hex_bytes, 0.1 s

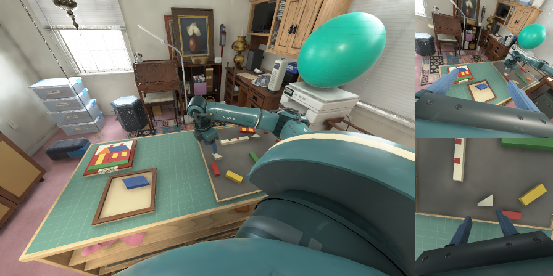R 13 415 454, 22 97 12, 55 -2 -83, 55. L -438 114 103, 33 33 88, 94 -8 -33, 110. Base. Head -43 39. Camera 1360, 0 63 78, 100 0 0

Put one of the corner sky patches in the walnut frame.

84080783E7EC82B8A87F6800800800800800800000800800800800800
